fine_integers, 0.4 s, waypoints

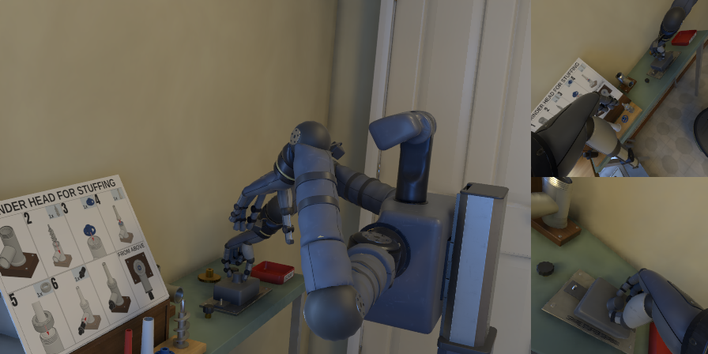R 494 -26 70, 0 0 -100, 100 1 0, 16, tips 15 26 125, 15 70 125, 6 43 74, -10 41 66, -21 39 60. L 250 349 317, 0 0 -100, -94 34 0, 96, tips 15 12 123, 21 -106 124, 4 -106 125, -13 -107 122, -28 -104 102. Base. Camera -262 1520 669, 40 -90 -19, -91 -42 7
49380,-2609,6991,-22145,-22280,25,1586,1518,2579,12468,1521,7008,12528,636,4321,7416,-999,4068,6635,-2104,3856,5966,25038,34943,31699,18051,-25706,29,9600,1507,1202,12308,2107,-10568,12423,401,-10621,12530,-1250,-10690,12154,-2811,-10439,10221,0,0,0

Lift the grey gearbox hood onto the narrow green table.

49291,-2602,6879,-22143,-22283,25,978,1511,2923,12389,1524,6424,12531,630,4317,7432,-1001,4069,6651,-2071,3860,5968,25038,34962,31690,18052,-25703,29,9600,1507,1201,12308,2107,-10566,12423,401,-10620,12530,-1250,-10690,12154,-2811,-10438,10221,0,6,1
